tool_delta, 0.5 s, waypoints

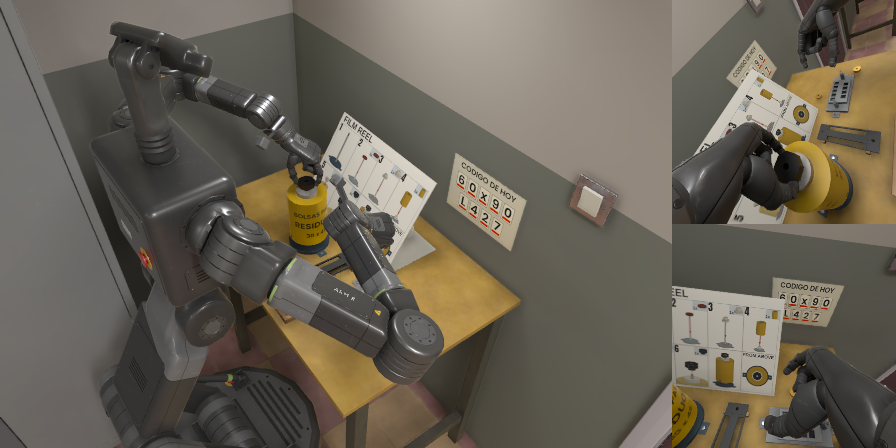R 78 885 932, -17 87 46, 94 1 33, 44, tips 15 7 125, 15 87 126, 7 43 74, -10 40 66, -21 39 59. L -81 876 1130, -1 100 0, -99 -1 15, 23, tips 15 -21 124, 15 -74 125, 6 -44 63, -10 -42 57, -22 -41 51. Base. Camera 1097, 0 67 74, 100 0 0

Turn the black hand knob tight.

R500500500500500500501t500500500i500500500m500500500r500500499l500500500 L501501500500499597485t502477494i504525493m500500500r499499499l501501500 B500500500
